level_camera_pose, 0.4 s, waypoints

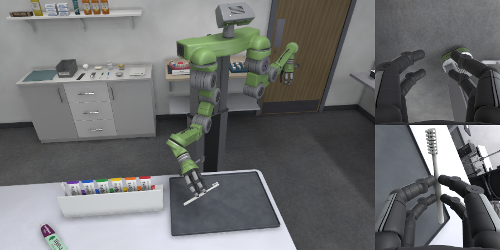R 47 872 799, 44 51 -74, -33 -68 -66, 2, tips 18 -10 146, 18 9 147, -18 12 146, -18 -9 147. L 721 819 1822, 0 100 0, 6 0 -100, 40, tips 18 28 147, 18 -28 147, -18 -28 146, -18 28 147. Base. Camera 1005, -1 55 84, 100 1 0
R512718450544551426467432434002t500500500i500500500m500500500r500500500 L680705706500600500506500400040t500500500i500500500m500500500r500500500 B500500500

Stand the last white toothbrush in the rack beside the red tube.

R487713457526524406414462466000t500505498i500491496m500492497r500509496 L680705705500600500505500400040 B499500500
